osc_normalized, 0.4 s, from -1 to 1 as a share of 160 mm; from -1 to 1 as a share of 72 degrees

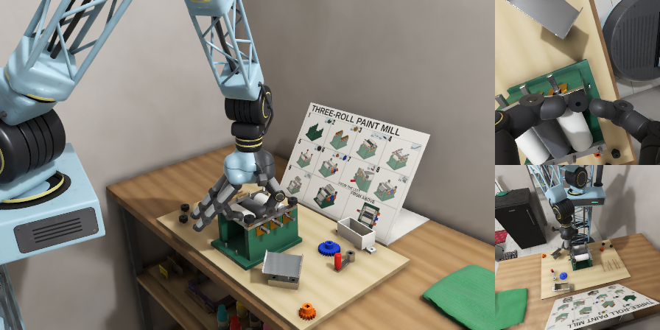R 504 -64 142, -5 1 -100, -98 21 5, 26, tips 0 -25 158, 30 125 157, 0 24 160, -30 122 159. Base. Camera 84 -971 720, 39 83 -41, 89 -45 -6

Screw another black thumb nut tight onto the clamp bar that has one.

[0.001, -0.003, 0.002, 0.000, -0.001, 0.004, 0.71, 0.000, 0.010, 0.012, 0.000, 0.007, -0.007, 0.000, -0.014, 0.007, 0.000, -0.009, 0.015, 0.000, 0.000, 0.000]
